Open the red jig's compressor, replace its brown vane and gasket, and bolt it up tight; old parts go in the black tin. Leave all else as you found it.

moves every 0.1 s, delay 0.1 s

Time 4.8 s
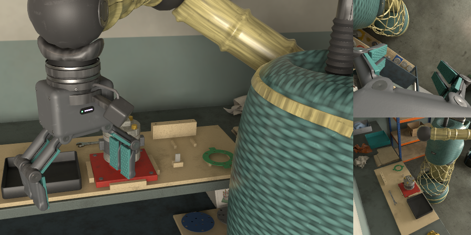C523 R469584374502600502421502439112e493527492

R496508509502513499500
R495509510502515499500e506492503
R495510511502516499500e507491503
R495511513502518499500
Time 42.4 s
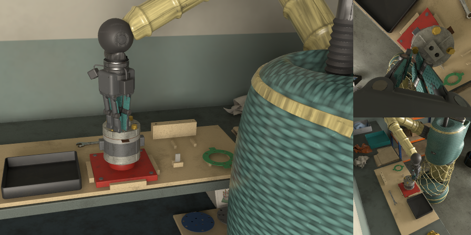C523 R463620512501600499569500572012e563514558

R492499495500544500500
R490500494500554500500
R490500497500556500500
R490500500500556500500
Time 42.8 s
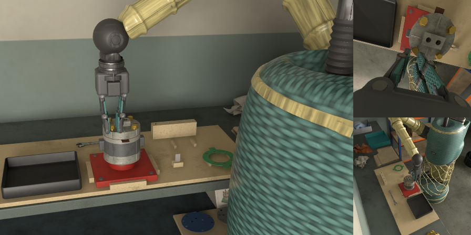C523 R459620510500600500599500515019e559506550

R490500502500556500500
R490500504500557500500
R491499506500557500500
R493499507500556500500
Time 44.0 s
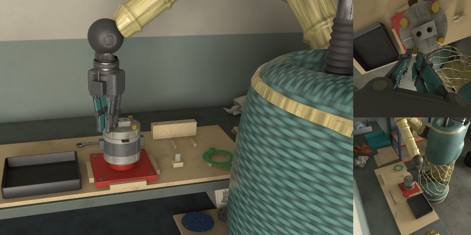C523 R457620510500600500596500474012e555497538

R511500501500443500500
R510500503500444499500
R509500505500447499500
R505499504500465500500
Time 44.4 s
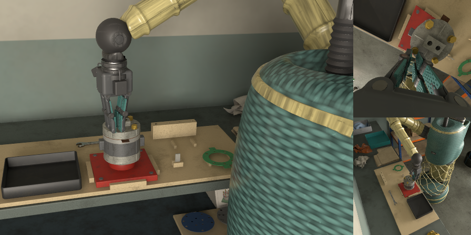C523 R461620511500600500583500556012e561509554

R501497501500487500500
hold
R499498499
hold
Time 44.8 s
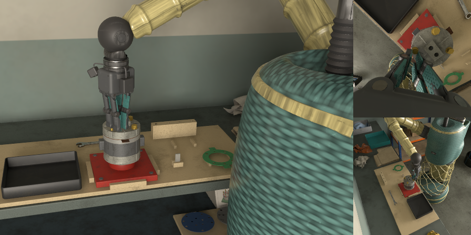C523 R462619512501600500569500572012e564514558

hold
R500493499
R500486499
R500477500
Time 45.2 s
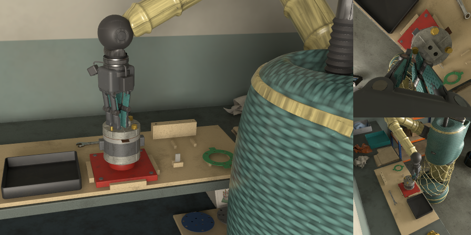C523 R462617512500600500569500572012e564513558

R500470500
R501461500500499500500
R502455502
R513460515
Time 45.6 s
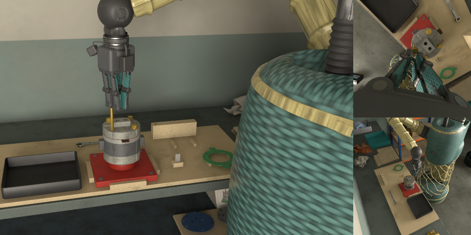C523 R462602512500600500569500573012e569509556

R524471530
R533485541
R537495545
R538500545501500500500
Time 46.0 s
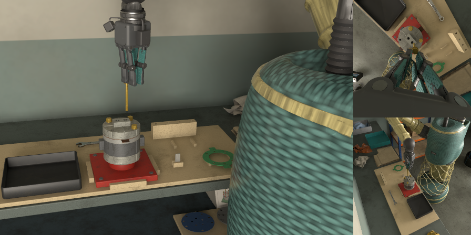C523 R473591526500600499569501573012e585508559

R537501546
R537501547
R537501546
R538501546
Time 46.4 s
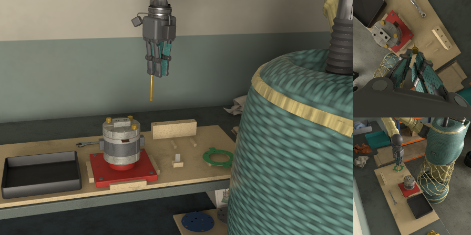C523 R489591547499600500569501573012e606514566

R538500546e542522508
R537502546
R537505546
R536512545
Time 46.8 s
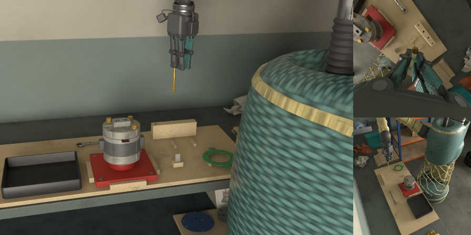C523 R505592568499600499569501573012e625524570

R534520542
R528534536
R521544528
R513548517
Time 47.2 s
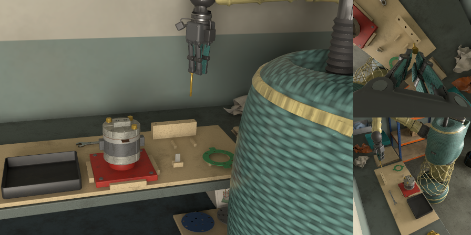C523 R519603586500600499569501573012e638535572

R506546508501500500500
R501537502e501516507
R500526499
R500513499
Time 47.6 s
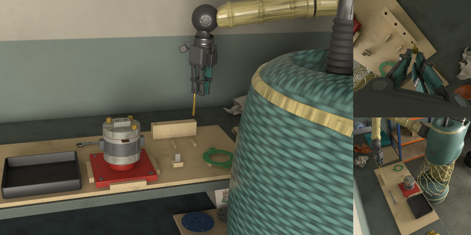C523 R522621589500600500569500573012e640543576

hold
hold
hold
hold
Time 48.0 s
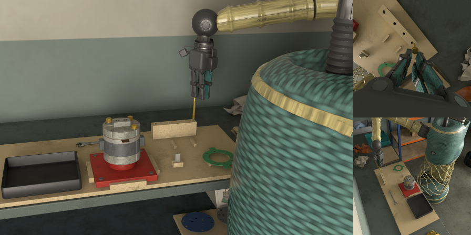C523 R522623589500600500569500573012e640544576

R499500499
R497501498
R496502497
R496503497
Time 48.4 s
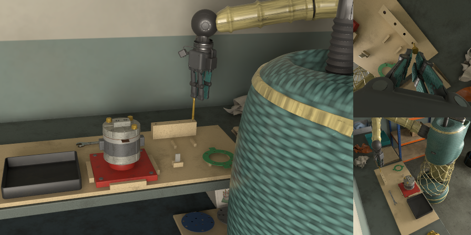C523 R521624589500600500569500573012e640544576

R497503498
R498503499
R499504499
R500504499
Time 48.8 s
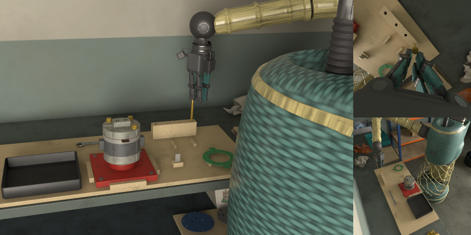C523 R520626588500600500569500573012e638544577

R500503499
hold
hold
R499500499
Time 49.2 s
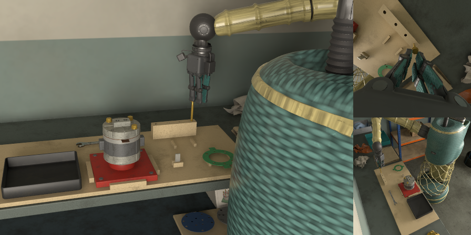C523 R520627588500600500569500573012e638544577

R499506500
R500513500
R500518500
R500518501
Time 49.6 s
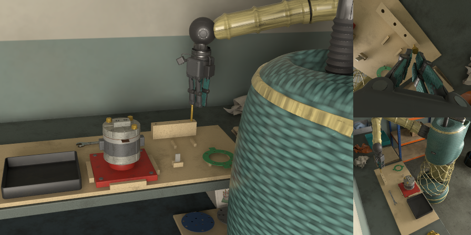C523 R520631588500600500569500573012e638545577

R499516501
R499513500
R500508500
R500502500
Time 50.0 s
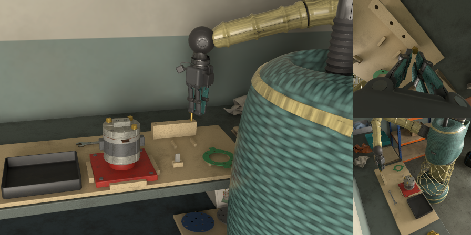C523 R520638589500600500569500573012e636547579

hold
hold
R500501500500500500510
R500501500500500500507
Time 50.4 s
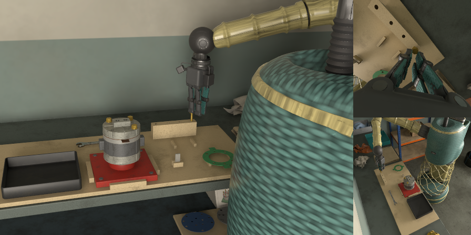C523 R520638589499600500569500573012e636547579

hold
hold
R499496499
R499492499
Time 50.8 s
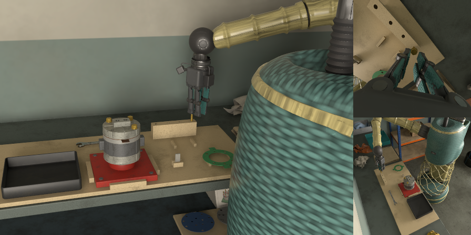C523 R520638589499600500569501573019e637547579

R499482498
R498469496
R492460488500502500500
R483456476500505500500
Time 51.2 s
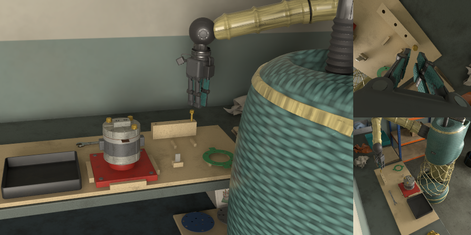C523 R519628588499600500569501572019e637545577

R475462464500512499500
R469473455500521499500e469471495
R465485451499525499500
R464494449499524500500
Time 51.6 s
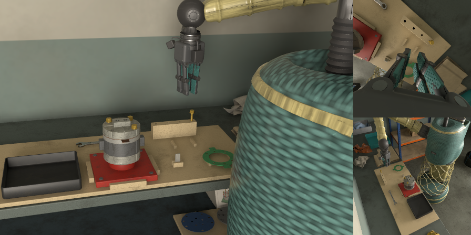C523 R508613571500600501584500554019e629533574

R463498448499523500500
R463500447499522500500
R463500447499522500500
R463500448499522501500
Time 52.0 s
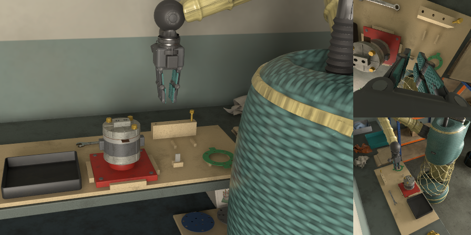C523 R493612547501600501597499523019e608519569

R464500448499522501500e450477481
R464500449499521500500e450479479
R467502454499519500500
R473506462499516501500
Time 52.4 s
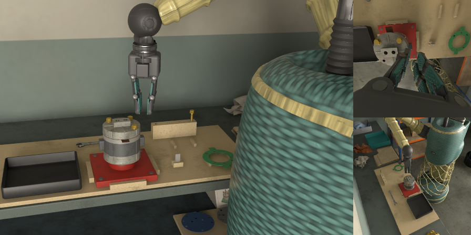C523 R477613524501600500600499490019e586508560

R482509475499511501500
R492510490
R498509499
hold
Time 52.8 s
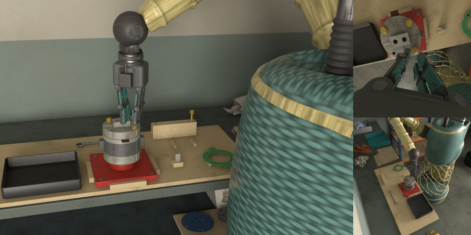C523 R471616515501600500597499477019e573504553

hold
hold
R500503499500501500500
R501506499
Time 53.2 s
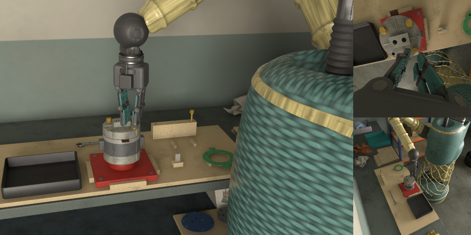C523 R471617515500600500597500477019e573504554

R501506499
R500506499
R500506500
R500506500
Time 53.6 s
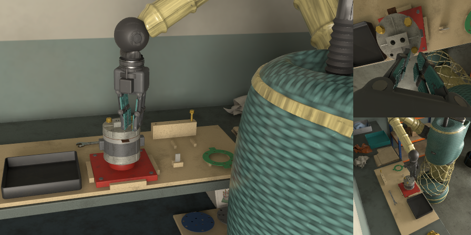C523 R472620515500600500597500476019e572505554

R500504500
R500503499500500500488
hold
hold
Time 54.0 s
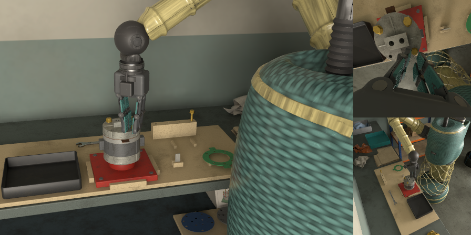C523 R472622515500600500597500476013e571506554

hold
R501500500500498500500
R503500499500488500500
R505500499500478500500
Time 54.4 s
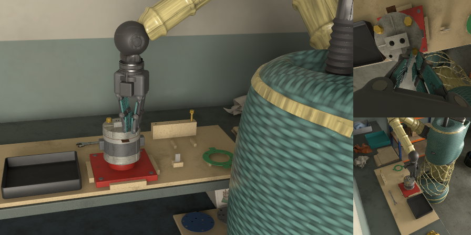C523 R472622515500600500598500480012e571506554

R506500500500474500500
R506500500500474500500
R504500500500484500500
hold
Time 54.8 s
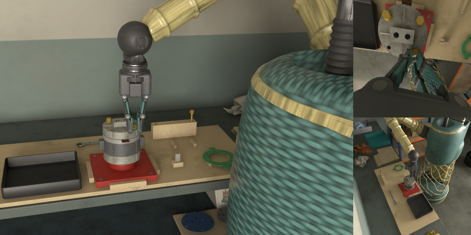C523 R474622515500600500599500516012e573510559

hold
R504500501500478500500
R508500503501456500500
R509500505500448500500e512527522
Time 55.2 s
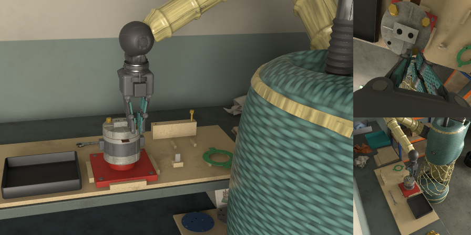C523 R475622515500600500592500540012e575513561

R507500507500448499500e512528522
R506500508501448499500e510526519
R504500509501449500500
R502500510501450500500
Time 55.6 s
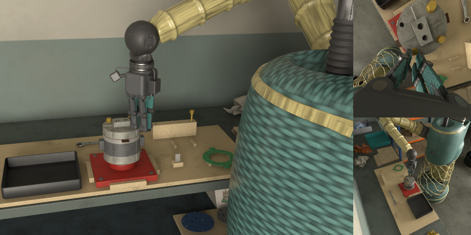C523 R478622518500600500536500593012e579524570

R500500510501451500500
R499500506501470500510
R500500499500509500507
R499500493500539500500
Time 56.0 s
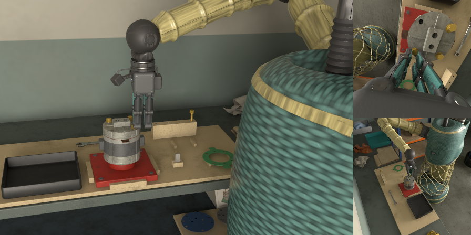C523 R478622521500600500484500599020e582532575

R498499490500550500500e493480487
R497499490500551500500e491479486
R496500491500551500500e489477484
R493499492500552500500e488476482
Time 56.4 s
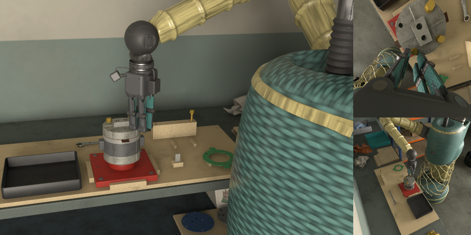C523 R477622518500600500555500583019e579524570

R492500493499553500500
R491500495499553500500
R490499498500554500500
R489499500500555499488
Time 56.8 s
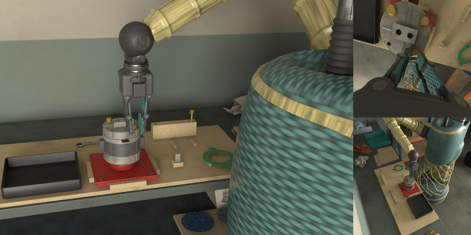C523 R474622515500600500598500517019e574513562

R495499500500526500500
R504500499500480500500
R509499501500453501500
R510499503500446501500
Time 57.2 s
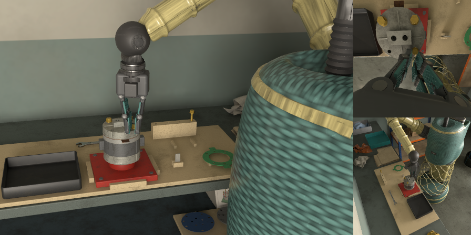C523 R473622515501600500600499506012e572509557

R509499505501446500500
R508499507501447500500
R506499508501448500500e512527520
R504499509501448500500
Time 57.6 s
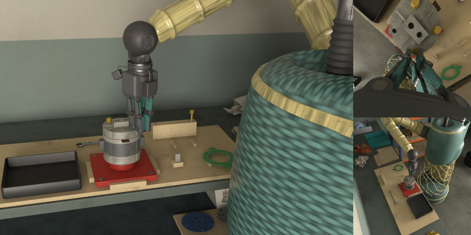C523 R477622517500600500565500576012e578519567

R503499510501448500500
R501499510501449500500
R499499510501450500500
R498499507501466501510
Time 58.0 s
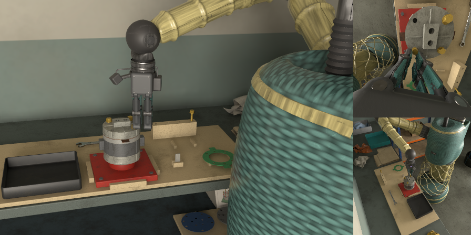C523 R478622521501600500493500600012e581530574

R499499500500505501507
R500500493500536500500e496488493
R499500490500548500500e493482489
R498500490500550500500e492479487
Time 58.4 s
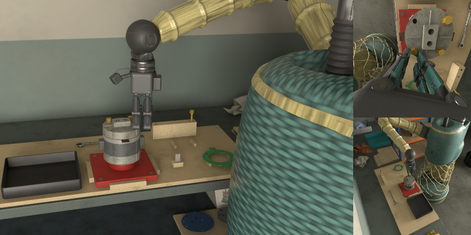C523 R478622520500600500509500600019e582530574

R496499491500551500500e491478485
R494499492500551500500
R493499493499551500500
R492499494499552500500
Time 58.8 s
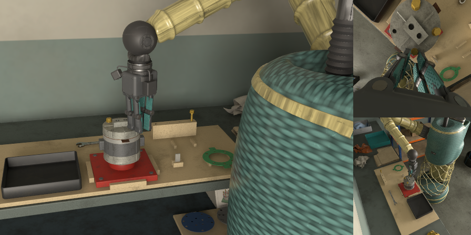C523 R476622516500600500577500564019e578521567

R491500496500554500500
R489500498500555500500
R490499500500548500488
R499499500500507500500
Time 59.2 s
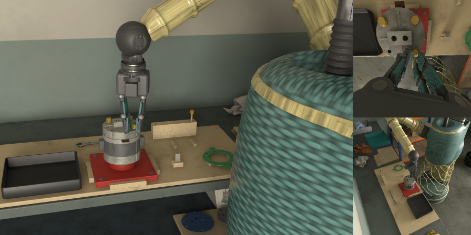C523 R472622515500600500599500488019e572509557

R508500500500465500500
R510500502500448500500
R510500505500445500500e515529526
R509500506500446500500e515529525
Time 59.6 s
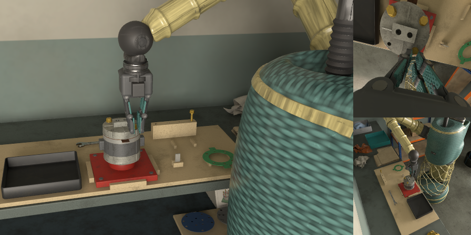C523 R475622515500600500594500534012e574512561

R507500508501447500500e513527522
R505500509501447500500e511524518
R503500510501447500500e510523516
R501499511501448500500
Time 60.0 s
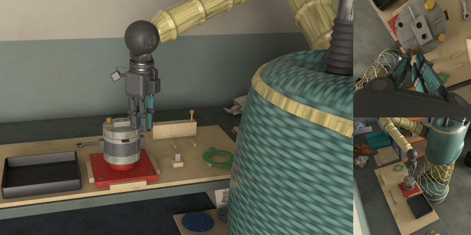C523 R478622518501600500540500592012e579524570

R499500511501449501500
R498500509501456501500
R498500506501475501500
R498500502
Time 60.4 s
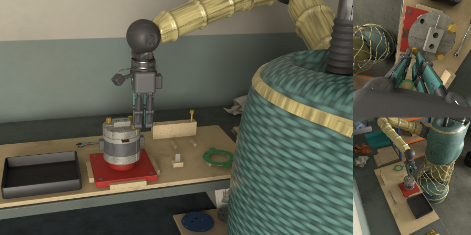C523 R478622522500600500474500597012e582533576

hold
hold
R499500496500521500510
R499500492500542500507
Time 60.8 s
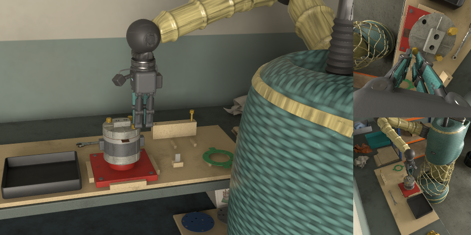C523 R478622522500600500476500597012e582533576

R498499491500549500500e495481489
R498499491500550500500e494482489
R497499491500551500500
R495500492500552500500
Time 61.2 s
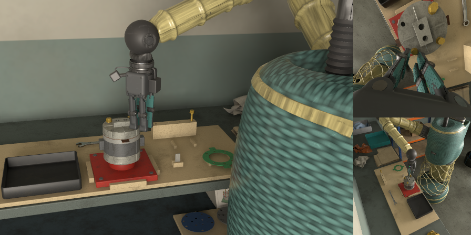C523 R478622518500600500548500588019e580526571

R492499492500552500500
R491499494499553500500
R490500497499554500500
R490500499500555500500
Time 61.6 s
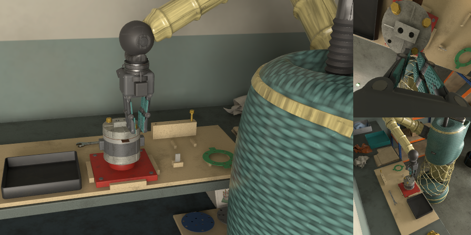C523 R474622515501600499597500525019e575515563

R492499500500542500488e491482483
R500499499500500500500e502503503
R508500500500461500500e510520519
R511501503500447501500
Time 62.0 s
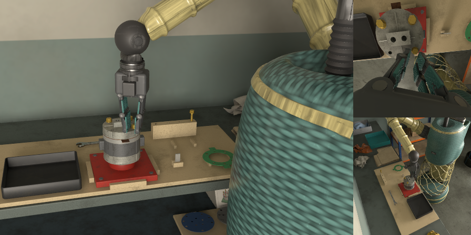C523 R473621515500600500600500498019e572509557

R510500503501446501500
R508499504501448500500
R508499506501449499500
R507499508500449499500
